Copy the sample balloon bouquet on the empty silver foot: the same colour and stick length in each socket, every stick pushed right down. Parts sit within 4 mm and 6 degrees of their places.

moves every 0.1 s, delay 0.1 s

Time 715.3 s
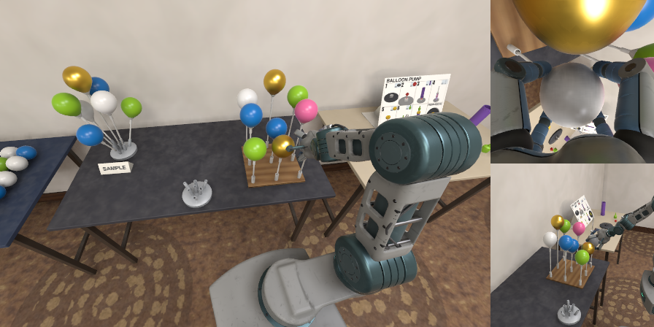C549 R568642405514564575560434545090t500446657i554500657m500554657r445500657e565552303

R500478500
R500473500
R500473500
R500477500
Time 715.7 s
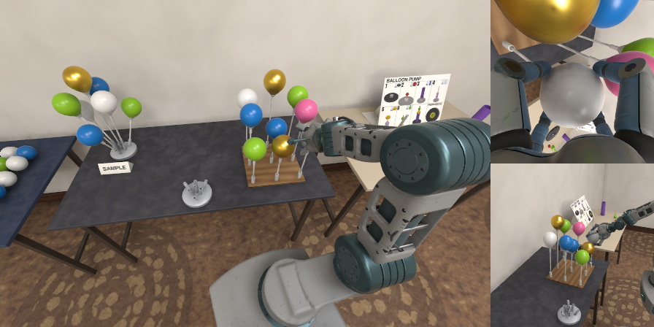C549 R568632405514564575560434545090t500446657i554500657m500554657r445500657e566550297

R500487500
R500495500
hold
hold
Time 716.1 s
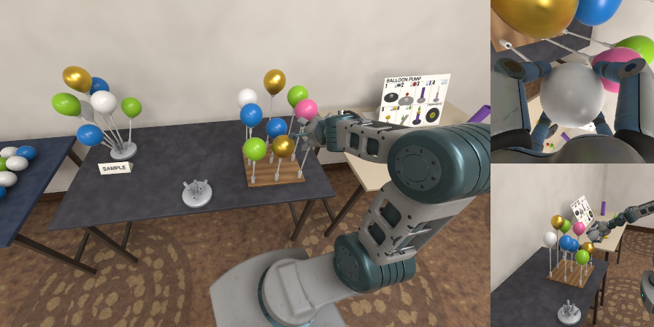C549 R568628404514564575560434545090t500446657i554500657m500554657r445500657e566549295

R497490496500499499500
R493480490498497499500
R486476479496493499500
R479478471494489498500
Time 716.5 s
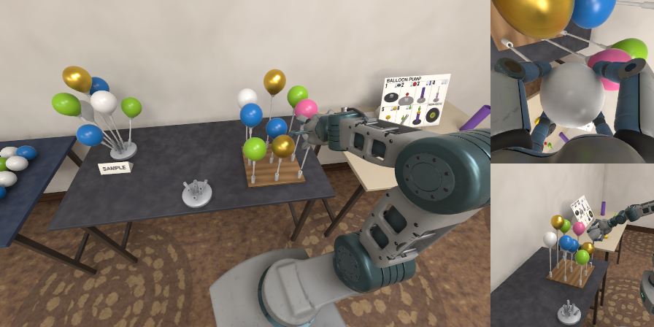C549 R565622400511566574557435550090t500446657i554500657m500554657r445500657e568549287

R470482466494487498500
R462485465494485498500
R456488468495485498500
R452490474496485498500
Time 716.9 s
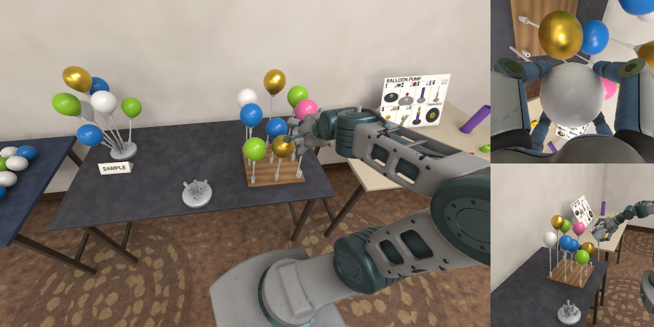C549 R550615386499571570543437565090t500446657i554500657m500554657r445500657e573550275

R449492480496486499500
R446494485497487499500e505500511
R444495489499488499500e500498518
R443497492500488500500
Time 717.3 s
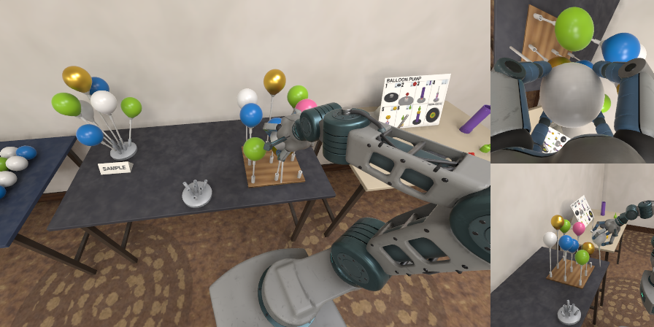C549 R528612379487573567528438573090t500446657i554500657m500554657r445500657e576550278

R443498497500488500500
R444499500500488500500
R444499501501489500500
R444499503501490500500
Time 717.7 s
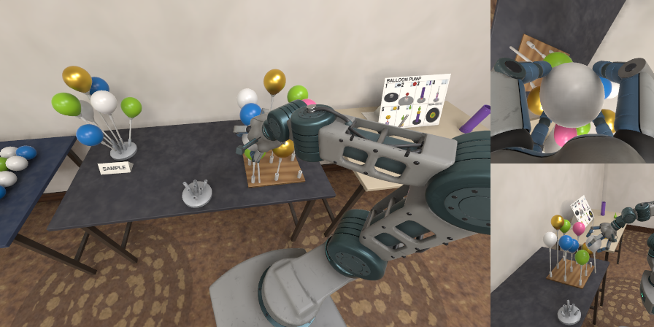C549 R504611378476573564516438577090t500446657i554500657m500554657r445500657e570549290

R444500505501490500500
R444501507501490500500
R445501508502490500500
R445501510502490500500
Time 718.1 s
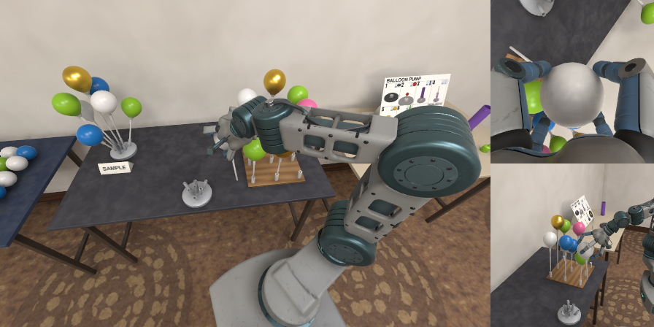C549 R480612380468573561504437578090t500446657i554500657m500554657r445500657e557549302

R445502511501491500500
R445503511500491499500
R445503512500491499500
R445503513500491499500
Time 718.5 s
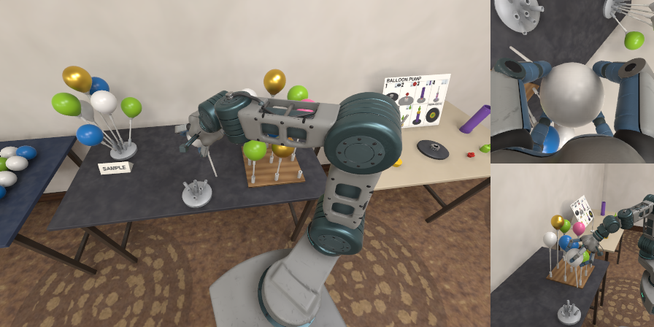C549 R456613385462573556493437577090t500446657i554500657m500554657r445500657e541551312

R446504513499491498500
R446505514498492497500
R446506515497492496500
R445507515496492495500e449522527
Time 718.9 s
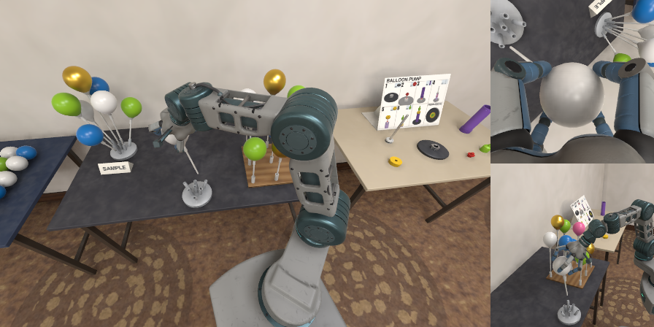C549 R433615390459577549480441578090t500446657i554500657m500554657r445500657e521555323

R446508515494492493500e443524529
R448511515492493491500
R451514514492493491500
R459517511492494491500
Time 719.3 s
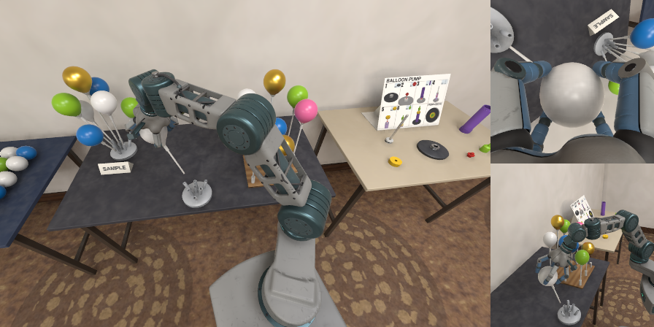C549 R411620396465587535465453581090t500446657i554500657m500554657r445500657e495566335

R474519507494496493500
R487522504496497495500
R497520501498498498500
R503515499
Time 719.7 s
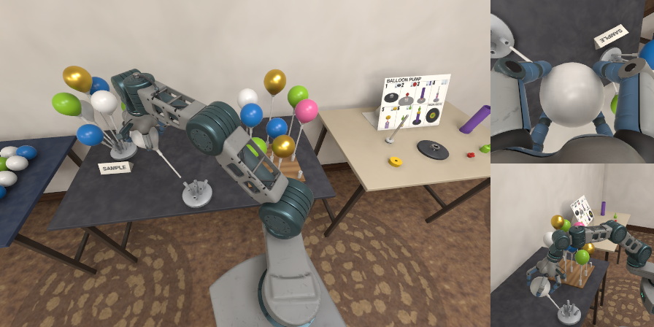C549 R404628398471592527457462582090t500446657i554500657m500554657r445500657e483572340

R503508499500500500500
hold
R500500500
hold
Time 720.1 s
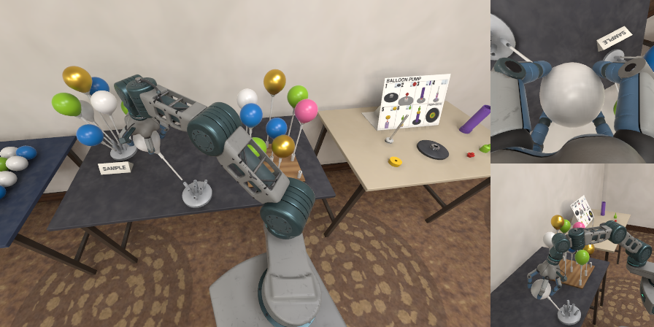C549 R404631397471592527457463582090t500446657i554500657m500554657r445500657e484573341

hold
hold
R501504499
R503507498i476501495m499475494r525501495
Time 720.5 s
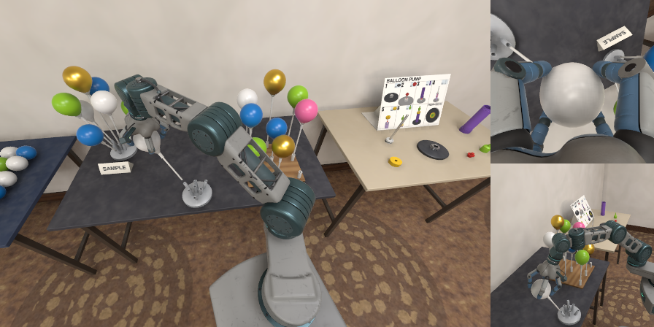C549 R404632397471592527457462582090t500446657i554500657m500554657r445500657e484573341

R504508497i476501495m499475494r525501495
R503506498i476501495m499475494r525501495
R502505499i476501495m499475494r525501495
R502505499i476501495m499475494r525501495
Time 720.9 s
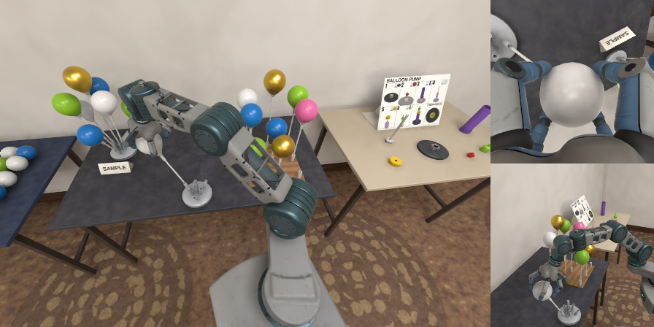C549 R406634396471592527457462582090t500446657i554500657m500554657r445500657e485573340

R502506499i476501495m499475494r525501495
R504508499i476501495m499475494r525501495
R506511498i476501495m499475494r525501495
R506514497i476501495m499475494r525501495
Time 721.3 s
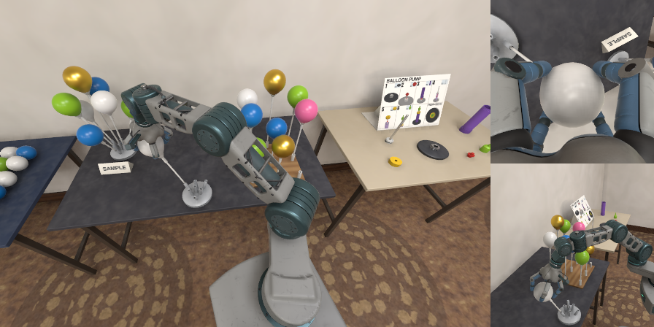C549 R407638396471592527457462582090t500446657i554500657m500554657r445500657e487573340

R507515497i476501495m499475495r525501495
R506514498i476501495m499475495r525501495
R505511498i476501495m499475495r525501495e504503500
R504508498i476501495m499475494r525501495e503503500
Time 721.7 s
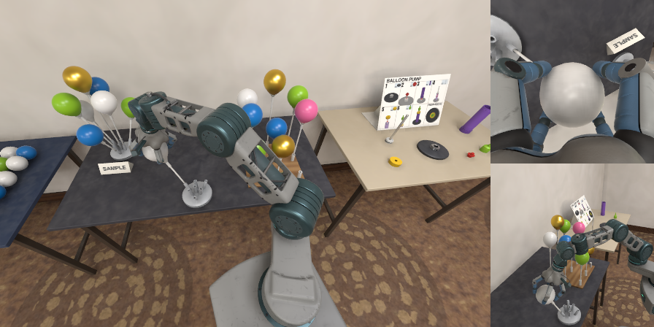C549 R410644395471592527457462582090t500446657i554500657m500554657r445500657e489574340

R502505499i476501495m499475494r525501495e502502500
R501502500i476501495m499475494r525501495e502502500
Ri476501495m499475494r525501495
Ri476501495m499475494r525501495
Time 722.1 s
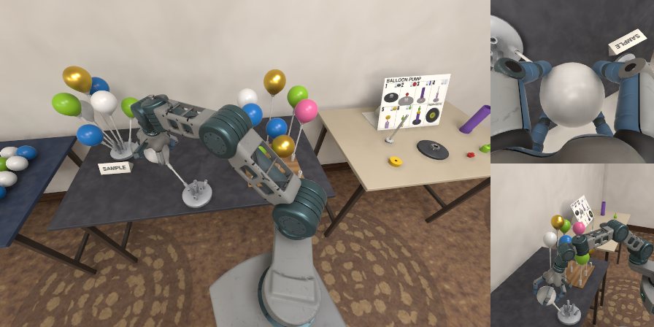C549 R410645395471592527457462582090t500446657i554500657m500554657r445500657e490574340

Rt500512499i482501497m499481497r519501497
R500500500t500504499i494500499m500493499r506500499
R500499500t500499500i501500500m500501500r499500500
Rt500497500i503500500m500503500r497500500
Rt500495500i505500500m500505500r495500500
Rt500485500i515500500m500515500r485500500
Rt500487500i513500500m500513500r487500500
Rt500492500i509500500m500509500r491500500
